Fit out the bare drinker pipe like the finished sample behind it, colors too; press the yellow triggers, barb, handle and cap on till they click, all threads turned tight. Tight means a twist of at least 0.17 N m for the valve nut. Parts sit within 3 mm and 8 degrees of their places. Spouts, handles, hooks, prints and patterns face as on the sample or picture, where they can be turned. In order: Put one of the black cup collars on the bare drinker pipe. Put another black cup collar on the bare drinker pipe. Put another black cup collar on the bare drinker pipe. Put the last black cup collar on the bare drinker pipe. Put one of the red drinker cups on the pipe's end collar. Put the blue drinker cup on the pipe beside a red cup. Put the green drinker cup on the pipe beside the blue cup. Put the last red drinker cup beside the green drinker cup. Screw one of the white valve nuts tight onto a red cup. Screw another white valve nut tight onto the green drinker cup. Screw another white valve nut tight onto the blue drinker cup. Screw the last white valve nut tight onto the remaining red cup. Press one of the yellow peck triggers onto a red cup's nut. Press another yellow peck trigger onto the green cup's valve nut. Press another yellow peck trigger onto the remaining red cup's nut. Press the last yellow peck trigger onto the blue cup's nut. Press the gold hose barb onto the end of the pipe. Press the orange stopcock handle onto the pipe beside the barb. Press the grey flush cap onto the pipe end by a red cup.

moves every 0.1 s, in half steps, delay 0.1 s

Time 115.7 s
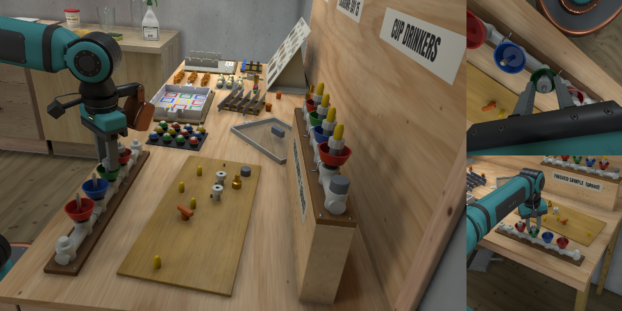C528 R439602418500600500422500563035

R498498501500370500500
R498498501500370500500
R498498500500370500500
R498498500500370500500
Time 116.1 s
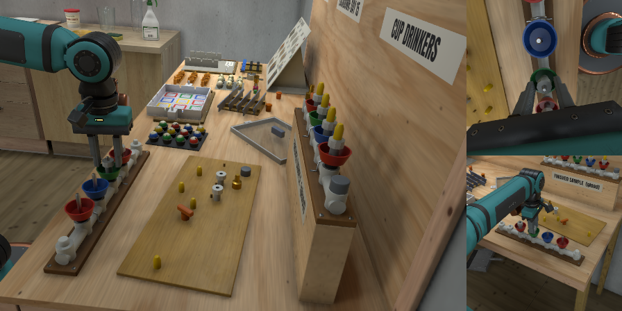C528 R439602418500600500401500484035

R498498499499370502500
R498498499499370502500
R498498499500380500500
R497498500500398500500
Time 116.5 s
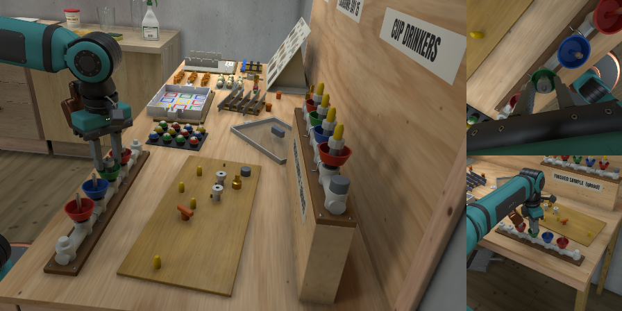C528 R439602418500600500445500416035

R498498501500428500500
R498500501500462500500
hold
R498498500
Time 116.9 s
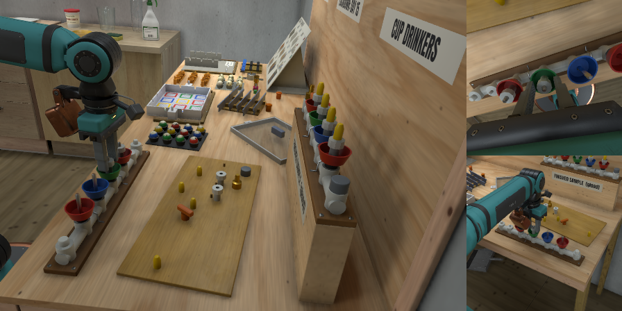C528 R439602418500600500484500401035

R498496500500500500485
hold
R498498500
hold
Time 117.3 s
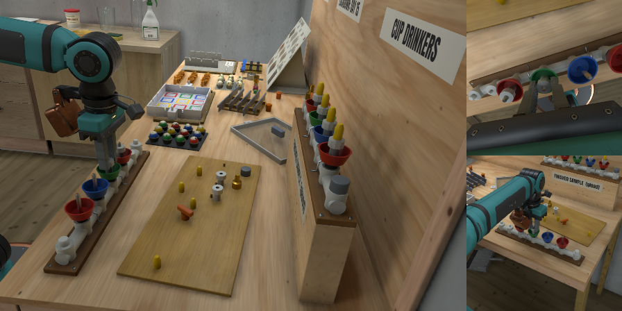C528 R439602418500600500484500401024

R498498500500516500500
R498498500500542500500
R498498500500576500500
R498498501500604500500
R498498501500620500500
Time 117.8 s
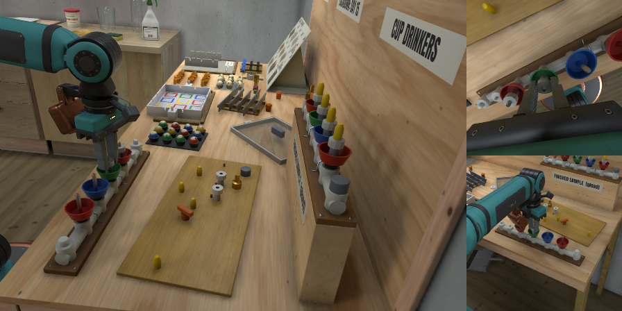C528 R439602418500600500461500408024

R498498501500628500500
R499498501500630500500
R497498501500630500500
R498498499500630500500
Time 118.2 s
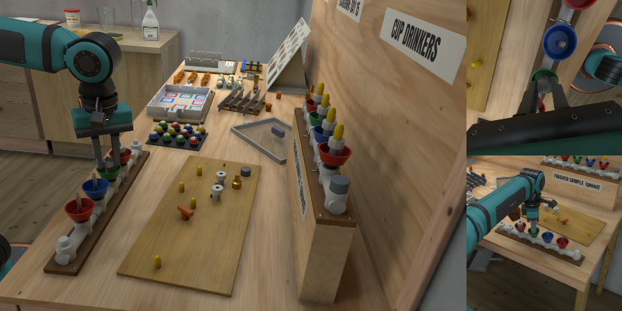C528 R439602418500600500407500463024

R498498500500630500500
R498498500500630500500
R498498500500630500500
R500498500500630500500
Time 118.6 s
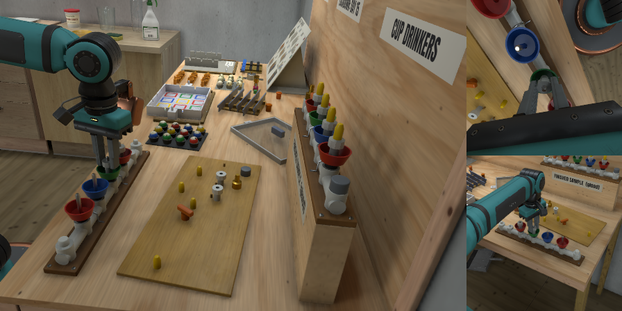C528 R439602418500600500410500544024

R500498500500630500500
R500498500500630500500
R500498500500630500500
R500498500500630500500
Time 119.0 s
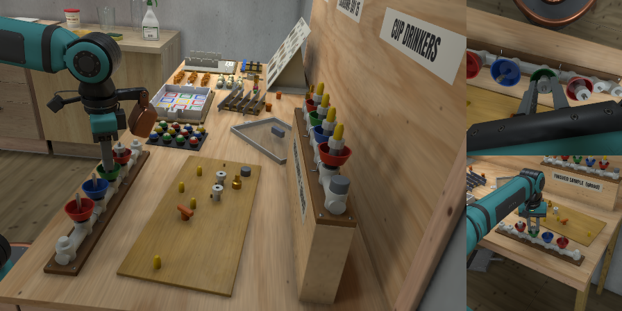C528 R439602418500600500472500596024

R500498500500630500500
R500498500500630500500
R500498500500630500500
R500496500500630500500
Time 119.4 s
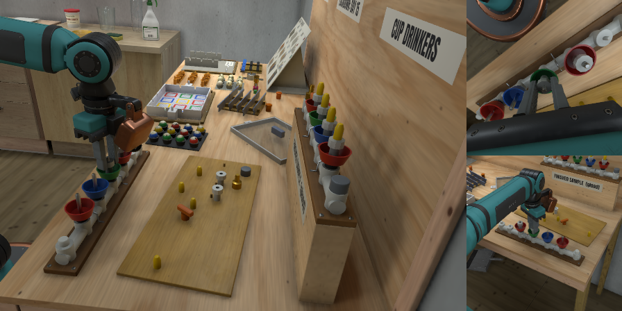C528 R439602418500600500552500585024

R500496500500630500500
R500496500500630500500
R498496499498630499500
R498496500498630500500
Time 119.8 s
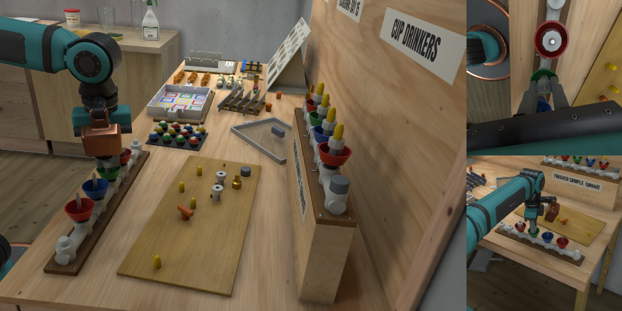C528 R439602418500600500598500519024

R498496498500630500500
R500496498500630500500
R499496498500630500500
R499496498500620500500
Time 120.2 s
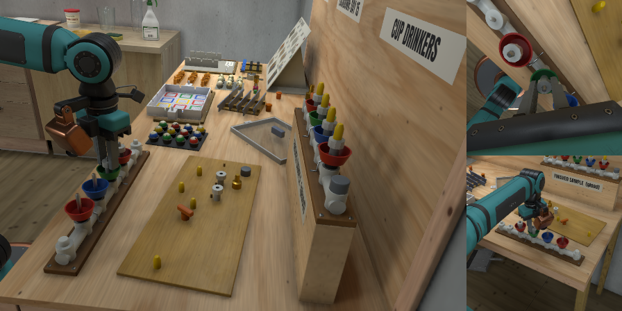C528 R439602418500600500580500440024

R498496499500604500500
R498496499500572500500
R498496499500538500500
hold
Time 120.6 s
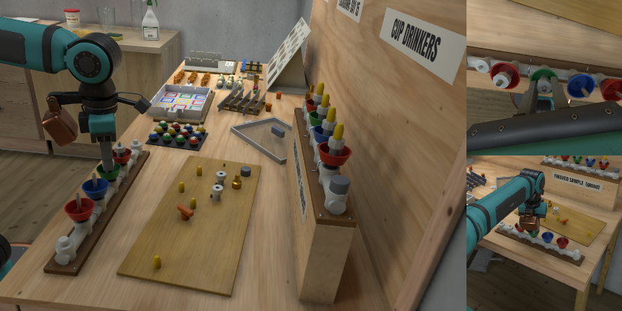C528 R439602418500600500525500403024

hold
hold
R498496500500500500510
hold
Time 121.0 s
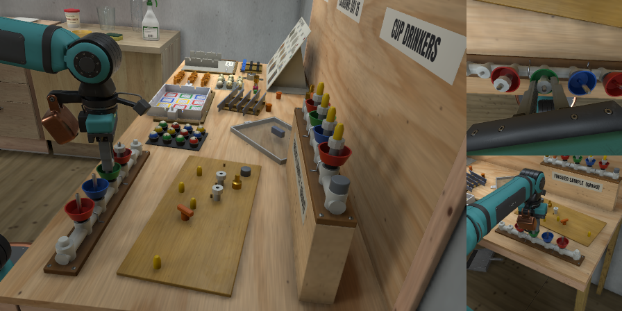C528 R439602418500600500520500402024

hold
hold
R498498500500492500500
R498498500500480500500
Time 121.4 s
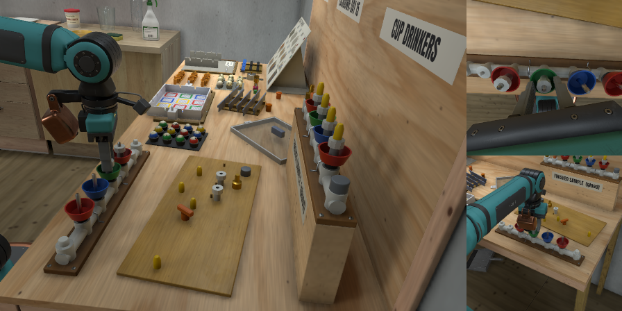C528 R439602418500600500520500402034

R498498500500452500500
R498498500500414500500
R497498501498386499500
R497498501498372499500
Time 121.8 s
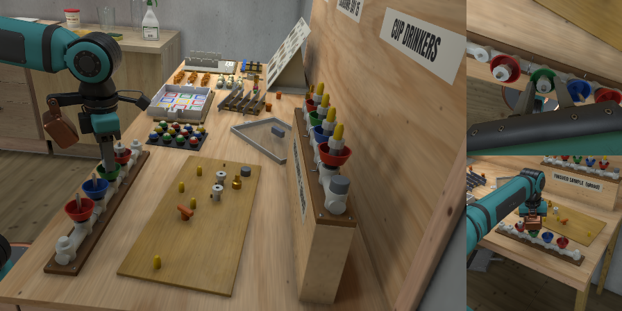C528 R439602418500600500555500416034

R499498502500370500500
R500498500500370500500
R500498500500370500500
R498498499500370500500
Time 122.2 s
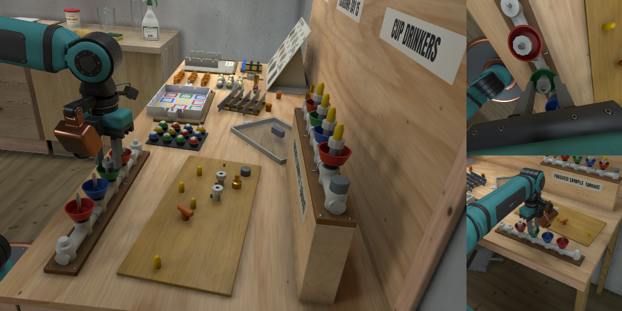C528 R439602418500600500599500483034

R496498500500370500500
R498498500500370500500
R497498501501370498500
R497498501501370498500
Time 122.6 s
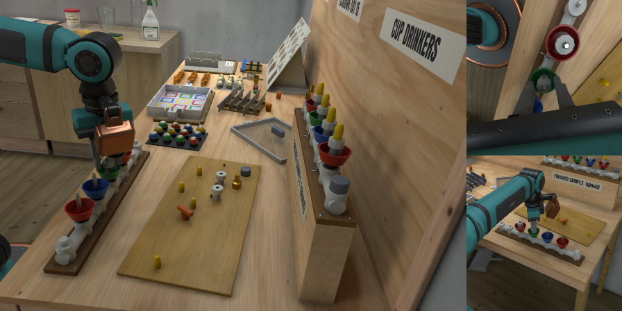C528 R439602418500600500578501562034

R497498500501370499500
R497498499500370500500
R500498500500370500500
R498498500500370500500
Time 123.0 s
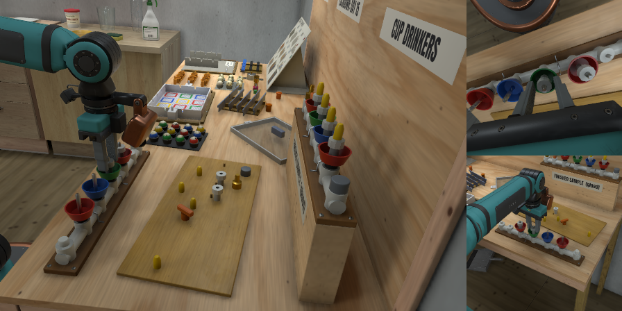C528 R439602418500600500507500600034

R498498500500388500500
R498498500500420500500
R498498499500454500500
hold
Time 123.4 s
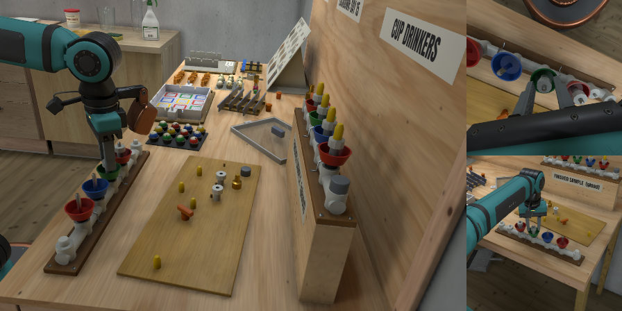C528 R439602418500600500445500584034

hold
hold
R499500502500500500483
hold
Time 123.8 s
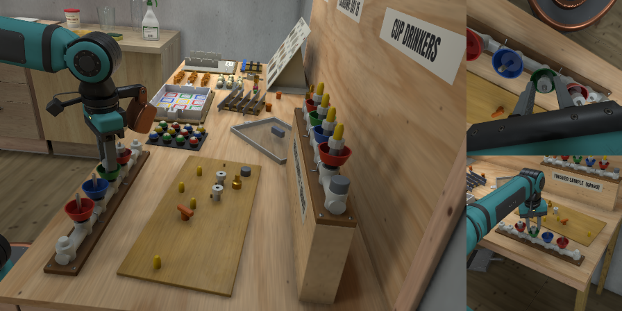C528 R439602418500600500441500581034

hold
R498498499
R498498499500526500500
R498498499500570500500
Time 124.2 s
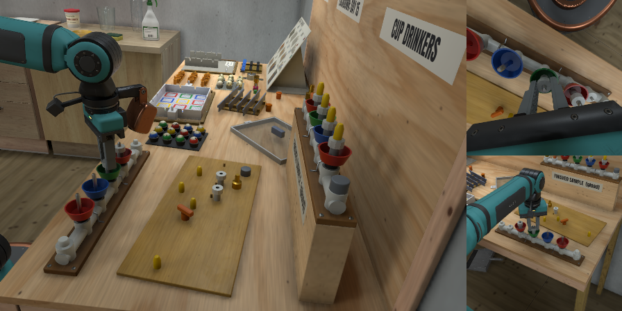C528 R439602418500600500441500581023

R498498499500608500500
R498498499500626500500
R498498499501628498500
R498498500500630498500
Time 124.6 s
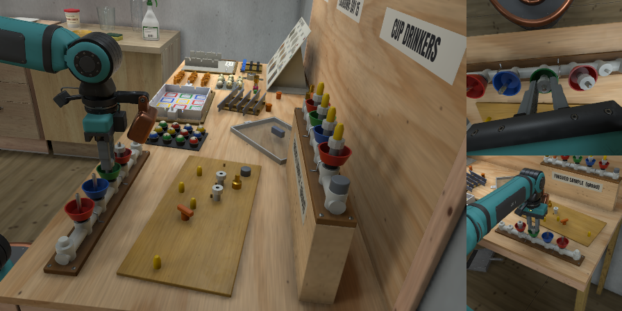C528 R439602418500600500504500600023

R498498500500630500500
R498498501499630498500
R498498501499630498500
R499498501499630499500
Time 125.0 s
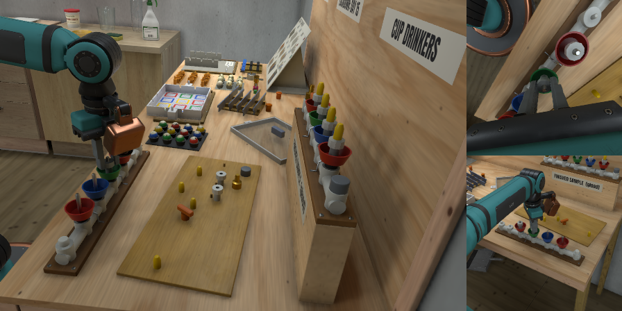C528 R439602418500600500576500565023

R498498499500622500500
R498498499500610500500
R498498500498600500500
R498498500498596500500
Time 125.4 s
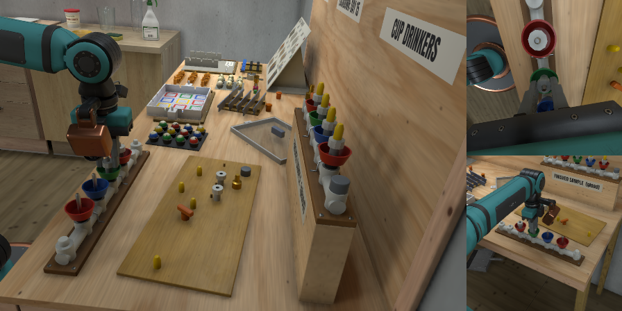C528 R439602418500600500600500496023

R498498500498596500500
R500498500500598500500
R500498500500600500500
R500498500500600500500
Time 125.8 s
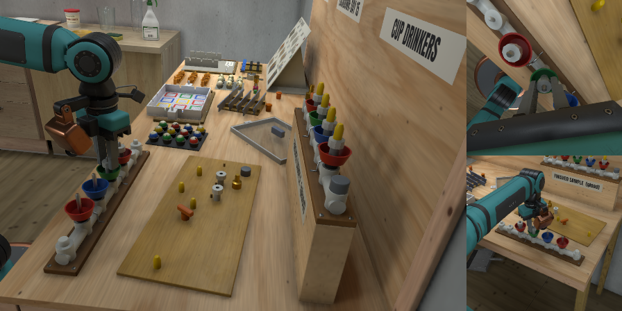C528 R439602418500600500581500441025

R500498500500600500500
R500498500500600500500
R498498499500580500500
R498498499500548500500
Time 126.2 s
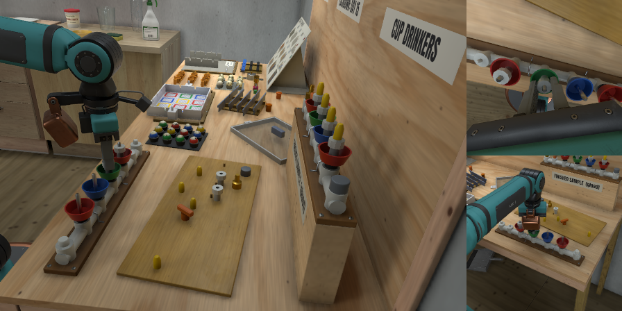C528 R439602418499600500534500406024

hold
hold
hold
R498498500500504500512
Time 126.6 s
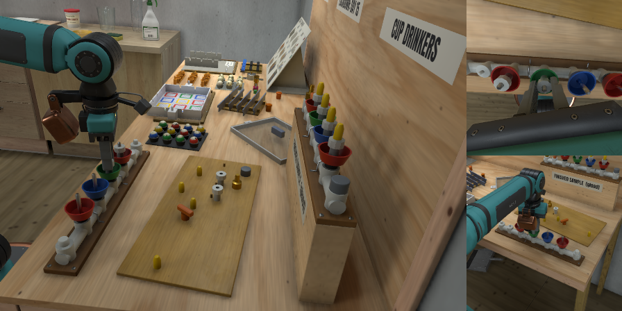C528 R439602418499600500521500402024

hold
hold
hold
hold
hold
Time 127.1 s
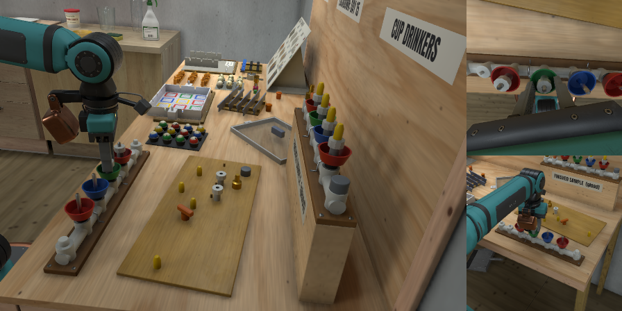C528 R439602418499600500520500402036

R498494500
R500480500
R510468502500496498500
R541470510500480498500
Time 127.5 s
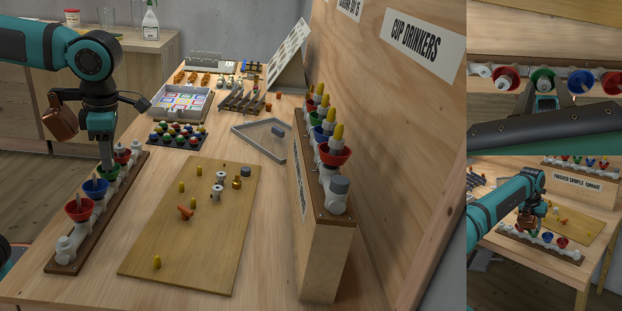C528 R439600418499600500520500402036

R576482518500456500500
R595500523500426500500
R594508523500400500503
R583512520501386498500
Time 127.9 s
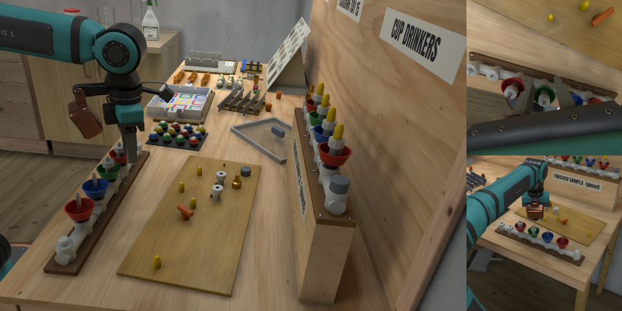C528 R453598421499600500550500414037

R576512517500382500500
R572514517499382499500
R571514518499382498500
R569516517501382497500
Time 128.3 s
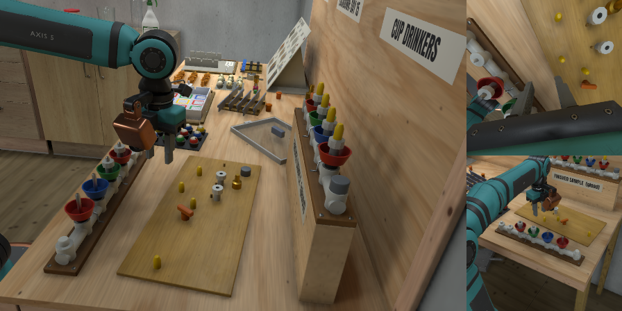C528 R467601425499600499596500472039

R572516516502382500500
R572516516500382500500
R572514518500382498500
R571514517501382498500
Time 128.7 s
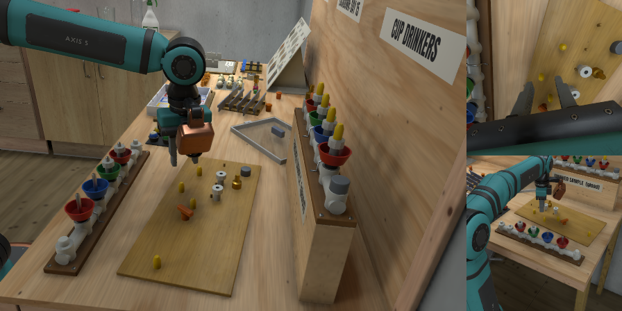C528 R481604428499600499589501545039

R570514516501384498500
R570514516500388500500
R565512515502394499500
R553508512502414499500
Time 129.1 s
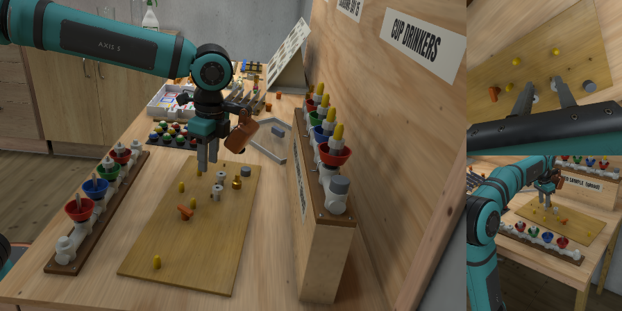C528 R494607431500600500536501593039

R536506508502436499500
R519500503500466498500
R506500502500486498500
hold
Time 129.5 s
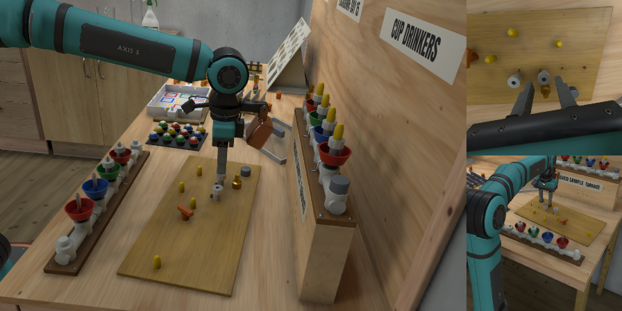C528 R501608433500600500499500600039

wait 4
R498498498
hold
hold
hold
R496514500
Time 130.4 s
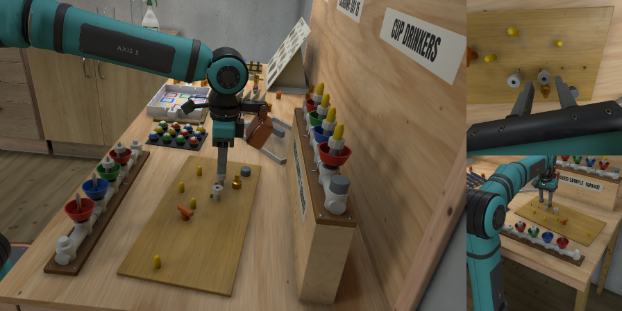C528 R501608433500600500499500600039

R496528500500498500500
R496538500
R498532500
R498520498
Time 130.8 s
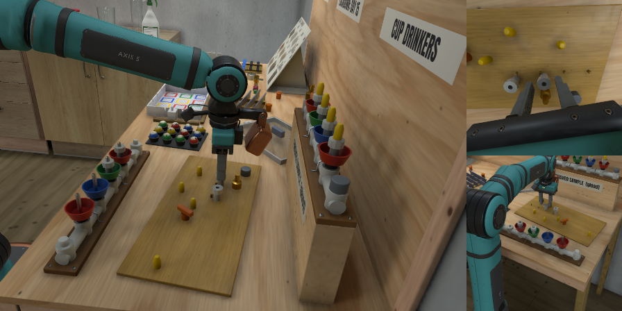C528 R501614433500600500498500600039

hold
hold
R498496500500500500481
hold
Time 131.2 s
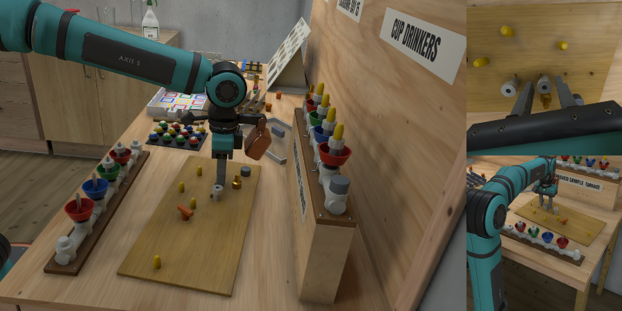C528 R501616433500600500498500600037

hold
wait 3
R498480500
R494462498500498500500
R476438490500488500500
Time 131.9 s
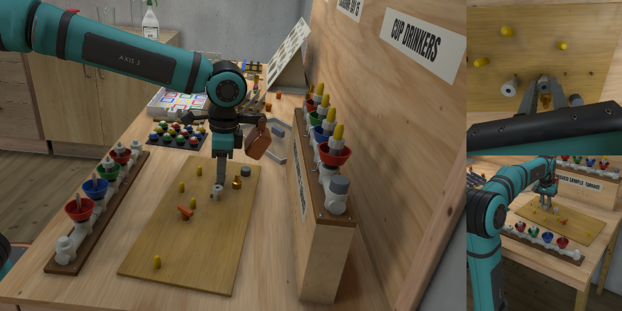C528 R501615433500600500498500600023

R455426477500474500500
R431424465500448500500
R415434458500422500500
R411448455500400500500
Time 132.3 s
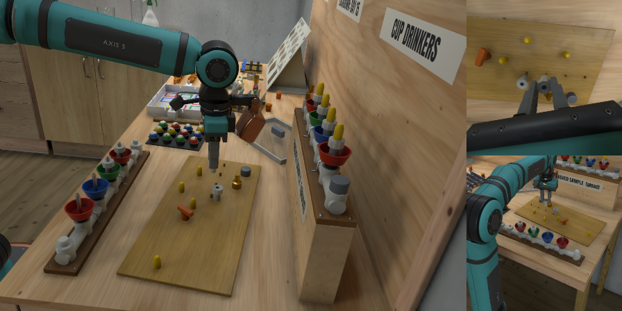C528 R494603429500600500482500598023

R413458457500390500500
R416466458499386502500
R417470457499384502500
R415472458498384501500
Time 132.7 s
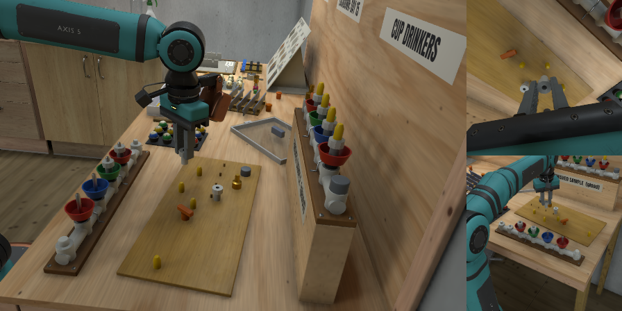C528 R478595421501600500425500566023

R414474458501384502500
R414478457501384502500
R414480455500384502500
R413482456498384500500
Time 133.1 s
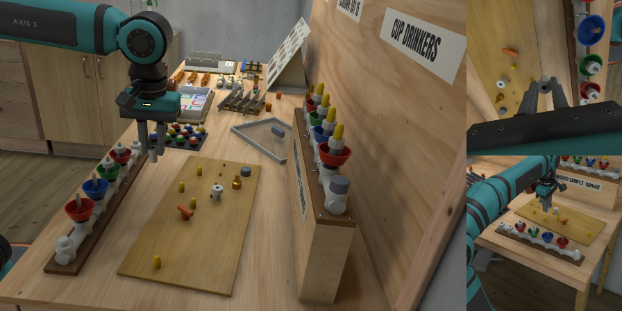C528 R463590413500600501400500498023

R413484457498386500500
R416490458500388500500
R420494462499396502500
R436496469499416501500
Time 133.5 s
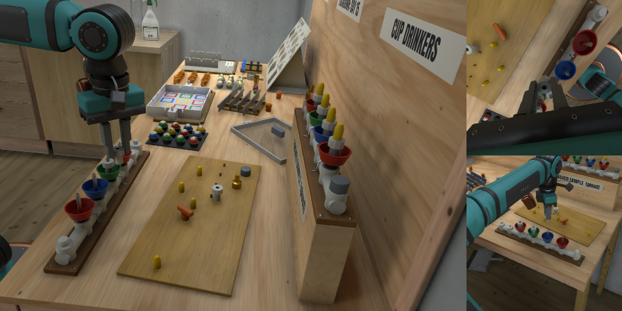C528 R447588405500600501427501431023

R453498478498440501500
R474500487498466501500
hold
hold
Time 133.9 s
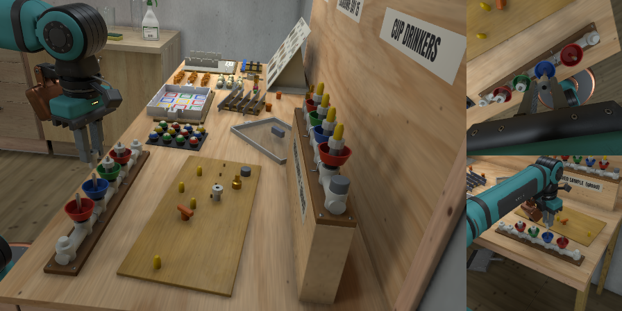C528 R438588401500600500463500407023

hold
R498508501500498500500
R498518501500496500500
R498526501500496500500
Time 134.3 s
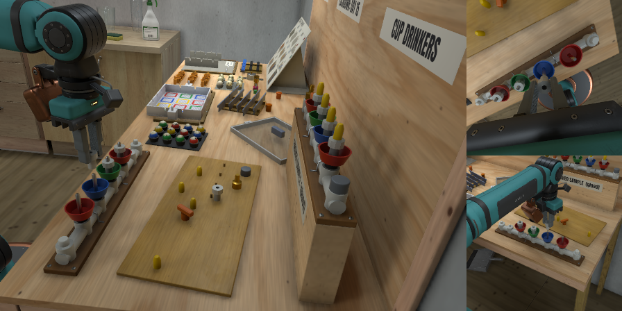C528 R437588401499600500465500406023

R498528501
R498540501
R498550501
R497550499
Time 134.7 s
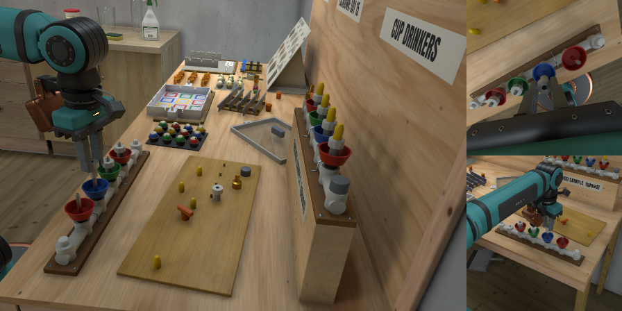C528 R437594401499600500466499406023

R497536499500504500500
R498518501500526500500
R498506501500556500500
R498504501500590500500
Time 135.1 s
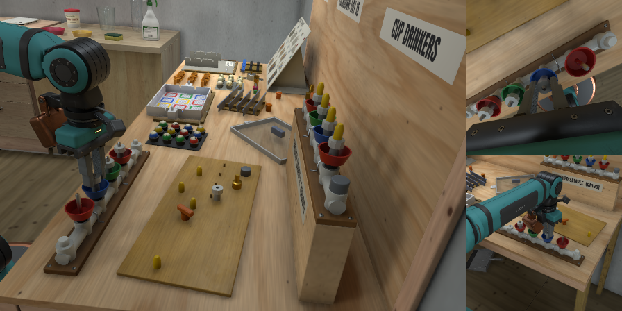C528 R437601401499600500462500408023

R498504501499614498500
R498504501499628498500
R500504500500632500500
R500502500500632500500
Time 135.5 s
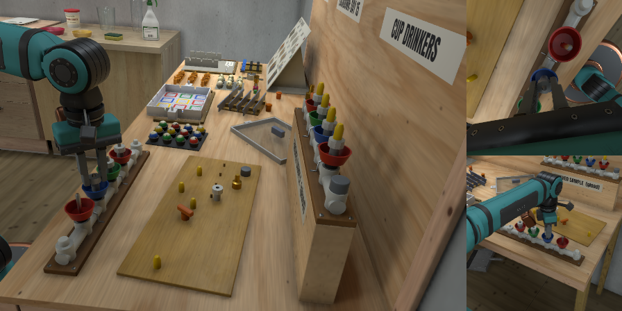C528 R437601401499600500413500450023

R500502500500630500500
R500502500500630500500
R500502500500632500500
R500502500500632500500
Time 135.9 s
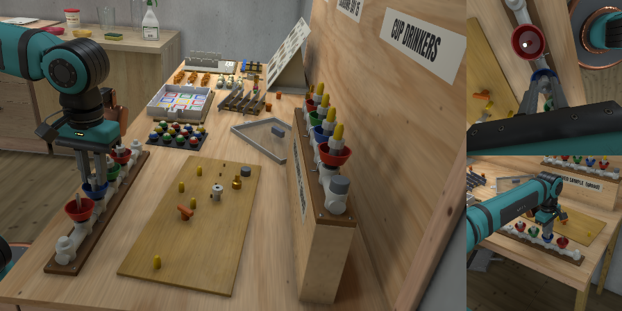C528 R437601401500600501405499530023

R500502500500632500500
R500502500499632499500
R500502500498632499500
R500502500500630500500
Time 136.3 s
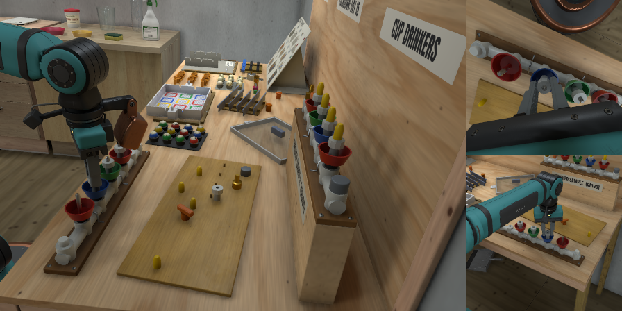C528 R437601401500600501459499591023

R500502500500630500500
R500502500500632500500
R500502500500632500500
R500502500500632500500
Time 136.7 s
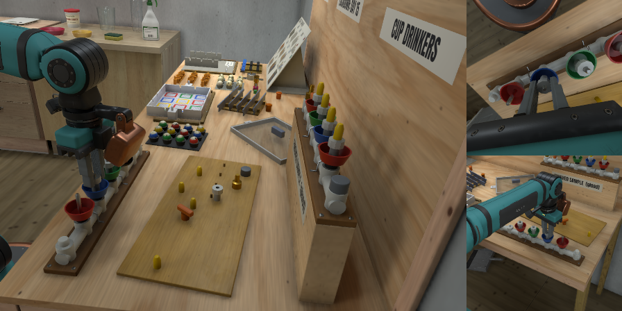C528 R437601401501600500539500592023

R500502500500632500500
R500502500500632500500
R501502498500630500500
R501502498500630500500
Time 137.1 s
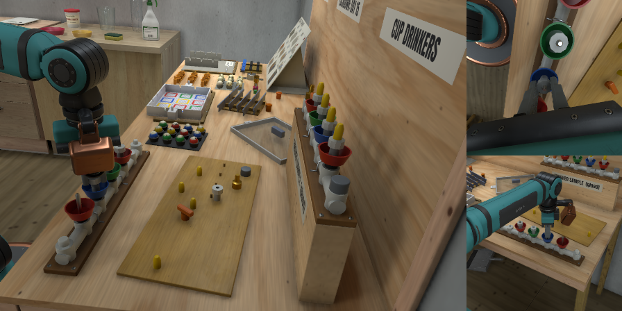C528 R437601401500600500595500532023

R500502498500632500500
R500502498500632500500
R499502498500632500500
R499500498500632500500
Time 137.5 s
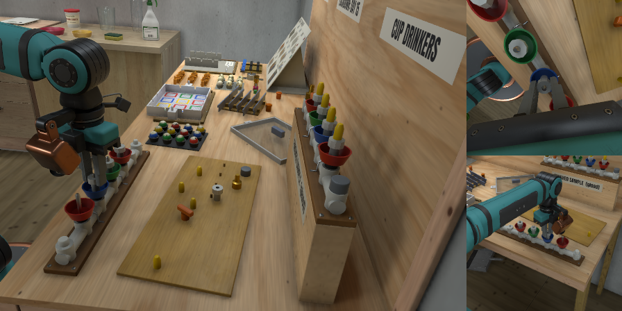C528 R437601401500600500588500452023

R499500498500628500500
R498500499500612500500
R498500499500590500500
R498500499500556500500
